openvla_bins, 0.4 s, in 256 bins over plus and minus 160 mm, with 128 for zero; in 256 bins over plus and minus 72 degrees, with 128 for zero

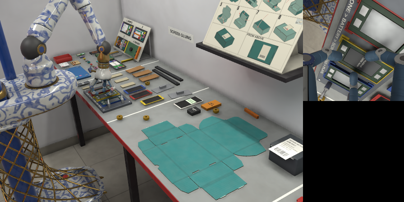R -262 -38 1775, -7 93 36, 87 -11 47, 49, tips 0 -32 134, 28 17 134, -28 17 133. Base. Camera 808, -7 -88 -47

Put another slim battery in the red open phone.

105 81 130 130 129 126 95 128 128 128 128 128 128 128 128 128 128 128 128
